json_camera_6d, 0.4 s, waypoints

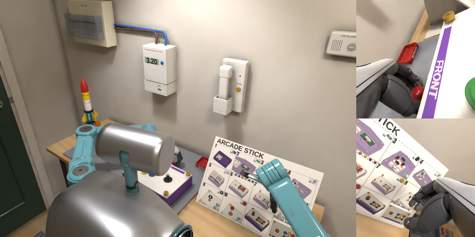R 325 285 829, 1 89 47, 80 -29 53, 25, tips 15 27 124, 24 67 126, 6 67 125. L -29 235 1299, 1 89 47, -98 10 -17, 26, tips 15 -25 124, 24 -66 126, 6 -68 125. Base. Camera 842, -1 -89 -46
{"right": {"position": [0.325, 0.285, 0.829], "rotation": [-0.606, -0.363, 0.708, 0.795, -0.292, 0.531], "gripper": 0.025, "thumb": [0.015, 0.027, 0.124], "index": [0.024, 0.067, 0.126], "middle": [0.006, 0.067, 0.125]}, "left": {"position": [-0.029, 0.235, 1.299], "rotation": [0.196, 0.454, -0.869, -0.981, 0.102, -0.168], "gripper": 0.026, "thumb": [0.015, -0.025, 0.124], "index": [0.024, -0.066, 0.126], "middle": [0.006, -0.068, 0.125]}, "base": [0.000, 0.000, 0.000]}

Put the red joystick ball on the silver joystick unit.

{"right": {"position": [0.325, 0.285, 0.829], "rotation": [-0.606, -0.363, 0.708, 0.795, -0.292, 0.531], "gripper": 0.025, "thumb": [0.015, 0.027, 0.124], "index": [0.024, 0.067, 0.126], "middle": [0.006, 0.067, 0.126]}, "left": {"position": [-0.033, 0.193, 1.242], "rotation": [0.453, 0.410, -0.791, -0.891, 0.221, -0.396], "gripper": 0.012, "thumb": [0.017, -0.041, 0.121], "index": [0.023, -0.057, 0.123], "middle": [0.006, -0.061, 0.123]}, "base": [0.000, 0.000, 0.000]}
